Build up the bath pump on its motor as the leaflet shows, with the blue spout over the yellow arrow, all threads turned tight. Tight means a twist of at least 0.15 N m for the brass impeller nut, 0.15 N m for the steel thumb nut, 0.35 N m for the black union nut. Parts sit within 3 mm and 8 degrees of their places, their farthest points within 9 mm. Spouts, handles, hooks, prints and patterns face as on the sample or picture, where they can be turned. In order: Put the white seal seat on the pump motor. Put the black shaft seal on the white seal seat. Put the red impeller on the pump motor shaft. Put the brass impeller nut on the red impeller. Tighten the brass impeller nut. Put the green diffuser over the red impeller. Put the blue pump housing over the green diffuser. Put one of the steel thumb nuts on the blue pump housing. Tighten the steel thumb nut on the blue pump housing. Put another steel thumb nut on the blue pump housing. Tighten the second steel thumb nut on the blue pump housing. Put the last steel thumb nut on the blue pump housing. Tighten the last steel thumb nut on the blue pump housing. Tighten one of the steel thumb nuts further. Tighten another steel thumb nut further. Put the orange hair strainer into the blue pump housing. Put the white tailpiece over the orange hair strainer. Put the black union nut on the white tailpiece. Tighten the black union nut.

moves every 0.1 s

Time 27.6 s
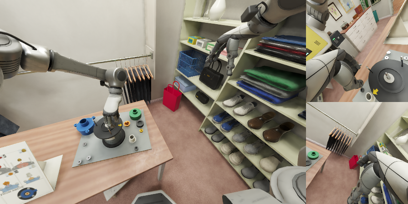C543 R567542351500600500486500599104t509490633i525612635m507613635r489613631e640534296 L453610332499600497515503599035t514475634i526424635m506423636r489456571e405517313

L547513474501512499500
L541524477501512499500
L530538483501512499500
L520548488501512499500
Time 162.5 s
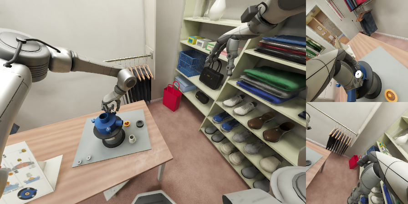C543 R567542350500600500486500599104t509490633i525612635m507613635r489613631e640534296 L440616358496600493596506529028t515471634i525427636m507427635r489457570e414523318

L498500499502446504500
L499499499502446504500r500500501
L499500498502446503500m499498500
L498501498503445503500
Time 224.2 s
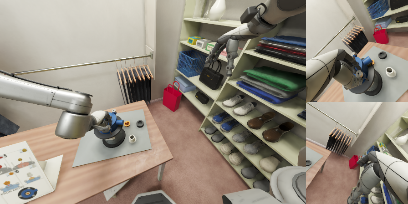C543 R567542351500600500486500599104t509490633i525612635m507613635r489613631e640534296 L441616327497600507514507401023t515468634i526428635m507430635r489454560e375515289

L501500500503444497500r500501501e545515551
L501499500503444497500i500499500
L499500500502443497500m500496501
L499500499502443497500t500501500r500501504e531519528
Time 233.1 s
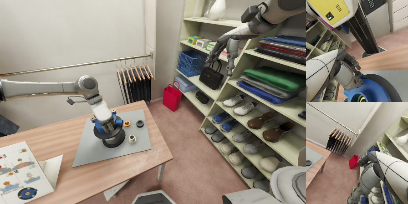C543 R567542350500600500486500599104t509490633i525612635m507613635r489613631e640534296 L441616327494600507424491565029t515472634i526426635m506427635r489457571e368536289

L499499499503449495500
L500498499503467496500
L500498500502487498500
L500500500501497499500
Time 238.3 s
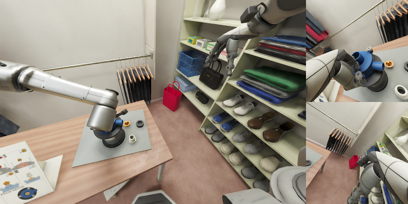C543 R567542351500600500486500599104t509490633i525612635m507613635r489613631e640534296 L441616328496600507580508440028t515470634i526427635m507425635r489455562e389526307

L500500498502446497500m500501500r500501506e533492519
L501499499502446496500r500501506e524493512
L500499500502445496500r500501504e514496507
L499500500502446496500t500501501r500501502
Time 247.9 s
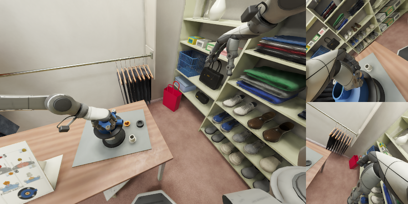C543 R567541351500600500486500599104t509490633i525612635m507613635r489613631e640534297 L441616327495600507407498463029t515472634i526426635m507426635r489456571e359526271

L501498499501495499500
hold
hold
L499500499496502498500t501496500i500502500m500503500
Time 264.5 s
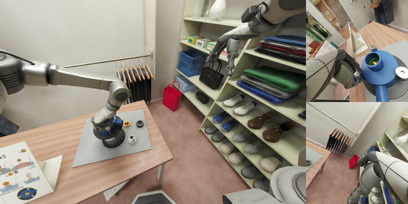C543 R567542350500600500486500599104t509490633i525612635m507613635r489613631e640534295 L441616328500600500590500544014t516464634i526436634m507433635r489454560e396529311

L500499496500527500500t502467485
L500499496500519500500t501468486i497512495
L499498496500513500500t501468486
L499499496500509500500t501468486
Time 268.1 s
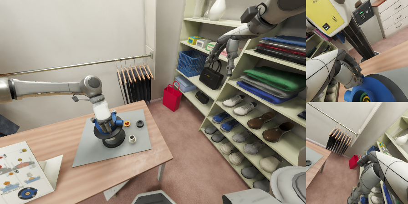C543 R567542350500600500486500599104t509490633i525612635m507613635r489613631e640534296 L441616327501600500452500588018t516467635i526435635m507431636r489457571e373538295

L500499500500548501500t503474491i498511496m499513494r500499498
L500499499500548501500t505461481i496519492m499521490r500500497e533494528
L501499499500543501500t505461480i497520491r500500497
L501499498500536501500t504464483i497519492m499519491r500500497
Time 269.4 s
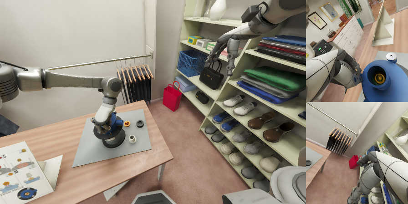C543 R568542350500600500486500599104t509490633i525612635m507613635r489613631e641534295 L441616327500600500538500592013t516464634i525437634m506433635r489455561e390534308

L502498497501517500500t501472488
L502499497500531500500t501471488
L503498496500536500500t501470487i497512495m501517492
L502498495500534500500t501469486m502518491
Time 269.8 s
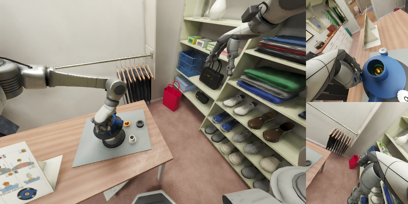C543 R567542350500600500486500599104t509490633i525612635m507613635r489613631e640534295 L441616328500600500567500575012t516464633i526438634m504433635r489453560e393532310

L501499496500527500500t501469486i497514494
L499499497500520501500t500470487m501516493e507491503
L498499498500513501500t500471488m500514493
L498499499500509500500t500472488
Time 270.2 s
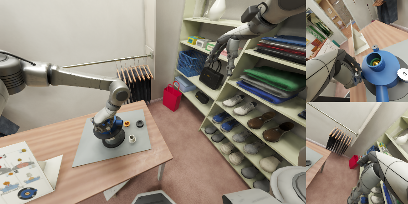C543 R567542350500600500486500599104t509490633i525612635m507613635r489613631e640534296 L441616327500600500585500552013t516464633i527435635m506435635r489453560e396530312

L498499499500506500500t499473489i496516494m501512494
L498499498t499475490
Lt499475490i496516494m501511494
Lt498476491m501511495
Lt498482494i497512496m500508497
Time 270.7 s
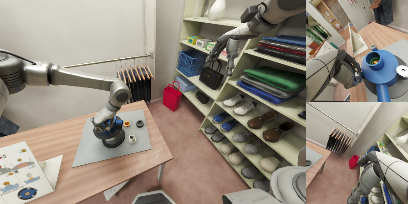C543 R567542350500600500486500599104t509490633i525612635m507613635r489613631e640534296 L441616327499600500587501549014t516465634i526434635m505435635r489453560e396529312

Lt499494498i499504499m500503499
Lt500500499i501500500m500499500
Lt500501500i500499500
Li500499500m501498500
Li500499500
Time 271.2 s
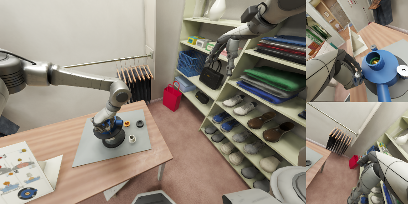C543 R567542350500600500486500599104t509490633i525612635m507613635r489613631e640534296 L441616327499600500588501548018t516467634i527433635m505434635r489453560e396529312

Lt500501500i500497500m501496500
Lt499504500i500494500m501493500r500501503
Lt499505500i499495500m501493500r500501506
Lm501496500
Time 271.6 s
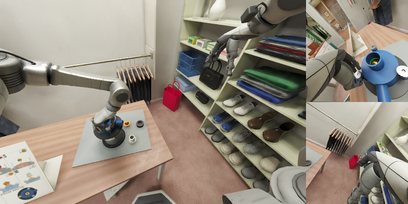C543 R567542350500600500486500599104t509490633i525612635m507613635r489613631e640534296 L441616327499600500588501548028t515472634i526427635m506427635r489454564e396529312

L499497499t500501500r500501506
L499487499m500501500r500502505
L499477499501499499500r500502504e500480495
L496474500501494499500r500501503e500474493
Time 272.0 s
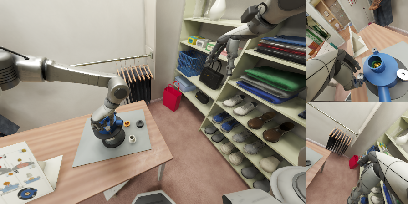C543 R567542350500600500486500599104t509490633i525612635m507613635r489613631e640534296 L441610327500600501587499549029t515472634i526427635m507427635r489456570e396525310

L493477501500489500500e498480493
L490485503499484500500
L490493504500482500500
L490498504500481500500
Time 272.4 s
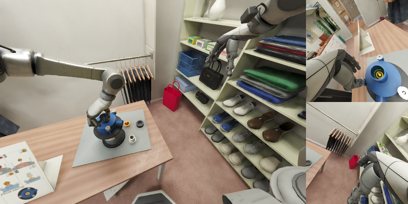C543 R567542350500600500486500599104t509490633i525612635m507613635r489613631e640534296 L438605329500600500574500567029t515472634i526427635m507427635r489456571e393521308

L490499503500481500500
L490500503500481500500
L491500503500481500500
L490500503500481500500
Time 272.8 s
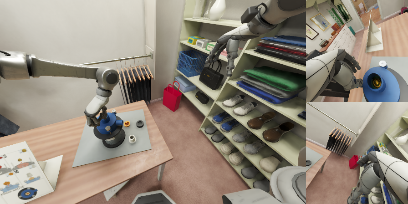C543 R567542350500600500486500599104t509490633i525612635m507613635r489613631e640534296 L434605331500600500552500585029t515472634i526427635m507427635r489456571e390523306

L490499503500481500500
L490500503500481500500
L491500503501481500500
L491500503501481499500
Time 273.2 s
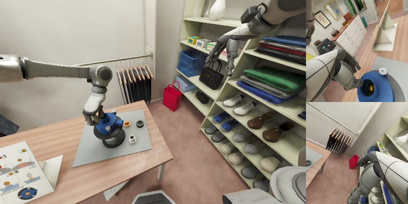C543 R567542350500600500486500599104t509490633i525612635m507613635r489613631e640534296 L431605332499600500531500595029t515472634i526427635m507427635r489456571e386525303

L491499503500481499500
L490499503500481500500e492503494
L490499503500481500500e493501494
L491499503501481500500
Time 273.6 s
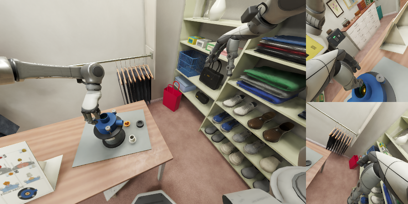C543 R567542350500600500486500599104t509490633i525612635m507613635r489613631e640534296 L427605335500600500500500600029t515472634i526427635m507427635r489456571e382526300

L491499503500481500500
L491500503500481500500
L490500503500481499500
L490500503501481499500
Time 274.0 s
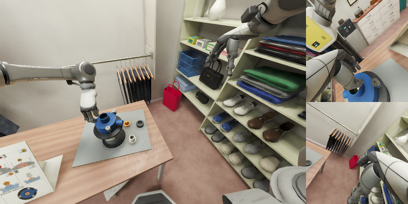C543 R567542350500600500486500599104t509490633i525612635m507613635r489613631e640534296 L423605336500600500473500596029t515472634i526427635m507427635r489456571e377527297

L491499503501481500500
L491499503500481500500
L491499503500481500500
L491500503500481500500
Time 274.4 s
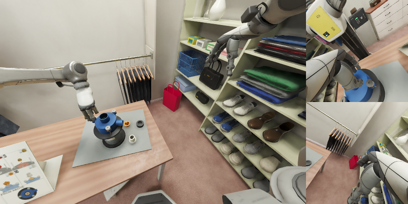C543 R567542350500600500486500599104t509490633i525612635m507613635r489613631e640534296 L420605338500600500447500585029t515472634i526427635m507427635r489456571e373529292

L491500503501481500500
L490501504501482499500
L489503504500483499500
L490511503500489500500
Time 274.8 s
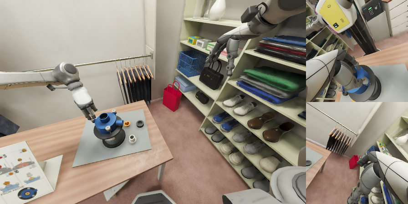C543 R567542350500600500486500599104t509490633i525612635m507613635r489613631e640534296 L416606340500600500428500569029t515472634i526427635m507427635r489456571e369530288

L492517503
L496513501501499500500
L499505500
hold
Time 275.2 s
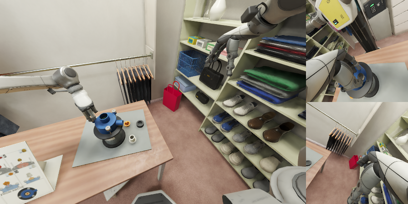C543 R567542350500600500486500599104t509490633i525612635m507613635r489613631e640534296 L414611341500600500426500568029t515472634i526427635m507427635r489456571e368533287

hold
hold
hold
hold
L501499499
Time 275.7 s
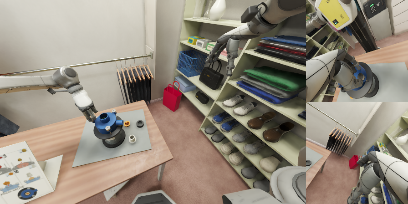C543 R567542350500600500486500599104t509490633i525612635m507613635r489613631e640534296 L414611341500600501427500568029t515472634i526427635m507427635r489456571e368533287

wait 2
L500499499
hold
L500502499
L500508499
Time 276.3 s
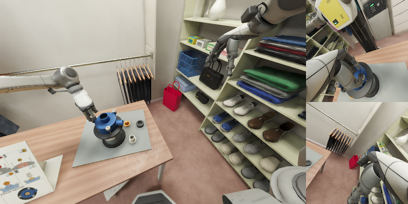C543 R567542350500600500486500599104t509490633i525612635m507613635r489613631e640534296 L414611341500600501427500568029t515472634i526427635m507427635r489456571e368533288

L499512499
L499512499
L500509499
hold
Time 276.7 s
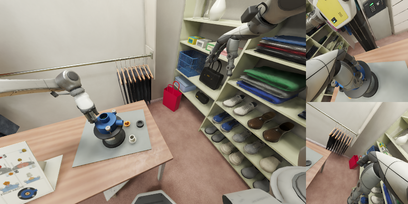C543 R567542350500600500486500599104t509490633i525612635m507613635r489613631e640534296 L414616341500600500427500568029t515472634i526427635m507427635r489456571e368535288

hold
hold
L499499499500501500500t500497500i500503500m500503500
L499499499500503500500t501496500i500505500m500505500
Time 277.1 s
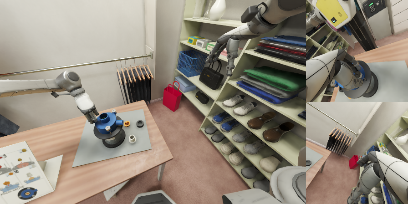C543 R567542350500600500486500599104t509490633i525612635m507613635r489613631e640534296 L414616341500600500427500569026t515471634i526428635m506428635r489456571e368535289

L500500499500506500500i500505500
L500499499500511500500t501497500i500505500m500505500
L500499499500525500500t500497500i500505500m501500500
L501499500500540501500
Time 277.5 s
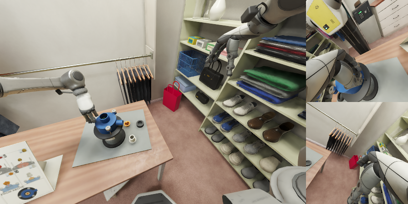C543 R567542350500600500486500599104t509490633i525612635m507613635r489613631e640534296 L414616341501600501441500581019t516468634i526434636m507432636r489456571e371536292

L501499500500548501500t500493498i499503499m500504498r500500499
L501499500500548501500t502476491i498510495m499514494r500500497
L501499499500543501500t505461482i497518492m498521490
L501499498500535501500t505459479i497519491m499522489r500500497
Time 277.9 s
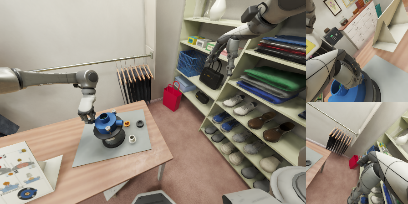C543 R567542350500600500486500599104t509490633i525612635m507613635r489613631e640534296 L414617342500600501508499600013t516465633i526437634m505433635r489456569e379534300

L501498498499526501500t505460479i496519492m499522489r500500497e514491510
L501498498499519501500t505460479r500500497
L501498498500513500500t505460480r500500497
L501498497500509500500t504462481m506516492r500499497
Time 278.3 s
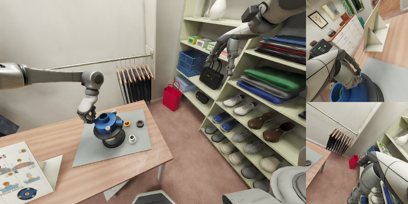C543 R567542350500600500486500599104t509490633i525612635m507613635r489613631e640534295 L414616342500600500531500595011t516464633i524436635m500437633r489456566e383531302

L501498496500505500500t503464483r500499497
Lt502466484i499518492m505515493r500499497
Lt502469486i499515494m501515493r500499497
Lt501473489i498512495m500513494
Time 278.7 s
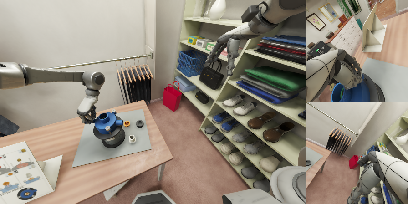C543 R567542350500600500486500599104t509490633i525612635m507613635r489613631e640534296 L414616342500600500535500594013t516465633i527437634m506434635r489455561e383531303

L500499498500504500500t500478492i497509497m500511495r500499498
L500499497500522500500t499480493i497508497m500510496r500499499
L500499497500542500500t499480493
L501499498500554500500t500477492i497509497
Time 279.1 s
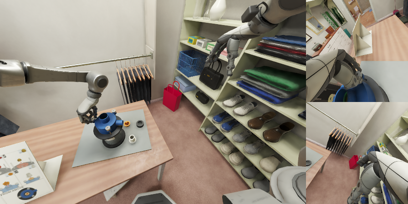C543 R567542350500600500486500599104t509490633i525612635m507613635r489613631e640534296 L414616342500600500568500573014t516466634i526437635m506434635r489454560e385528303

L501499497500555500500t500473490i497511496m500512495
L500498497500547500500t501470488i497513495m500514494e500483495
L500499497500537500500t501470487i497515494m500515493
L500499497500527500500t501471488i497514494
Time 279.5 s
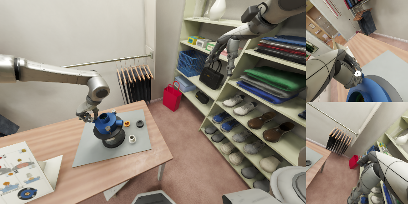C543 R567542350500600500486500599104t509490633i525612635m507613635r489613631e640534296 L415617342500600500598500520013t516465633i526436635m506434635r489454560e384522301

L499498497501519500500t500472488
L499499497501513500500t500472488m500514493
L499499497500509500500t500472489i497513495
Lt500472489
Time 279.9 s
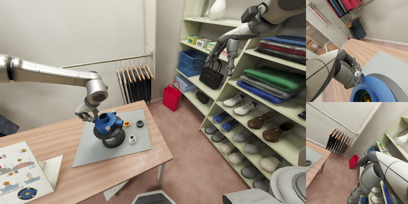C543 R567542350500600500486500599104t509490633i525612635m507613635r489613631e640534296 L415616342500600500600500503013t516465634i526437635m506434635r489454560e383520300

Lt500471488i497514495
Lt500472488
Lt500473489i496513495
L499499497500501500500t500474489m501513494
L499499497500504500500t499475490i497512495
L500499497500510500500t499475490
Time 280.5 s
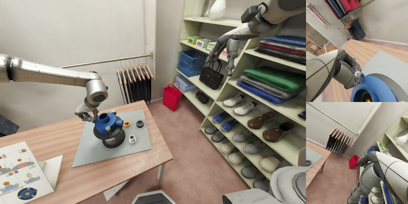C543 R567542350500600500486500599104t509490633i525612635m507613635r489613631e640534296 L415616342499600500600501501014t516465634i526436635m506434635r489454560e383520299

L500499497500524499500t499474489
L500499497500539499500t499474489
L499499497501549499500t499474489e480487474
L499498497501553500500t500472489i496513495m499514494
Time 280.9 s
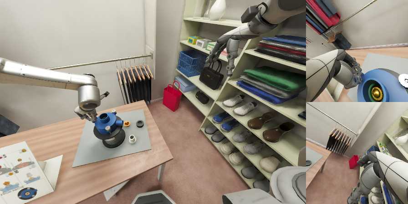C543 R567542350500600500486500599104t509490633i525612635m507613635r489613631e640534296 L415617342500600500589500454014t516465633i527437635m507434635r489454560e378516293

L500498497500547500500t500471488
L500499497500537500500t500471488i496514494m499515493
L499499497500527499500t500472488
L499498497500519499500t500471488i497515494
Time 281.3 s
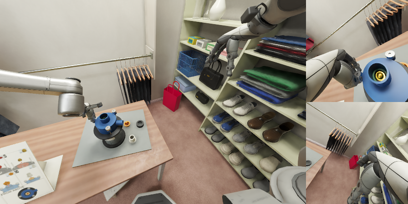C543 R567542350500600500486500599104t509490633i525612635m507613635r489613631e640534296 L415617342499600500552500415013t516464633i526436635m505434635r489454560e370514282

L499498498501513499500t500470487i497516493m501516492
L499498498501509500500t500469486i497517493m501517492
L499498498500505500500t500469486
Lt500469486
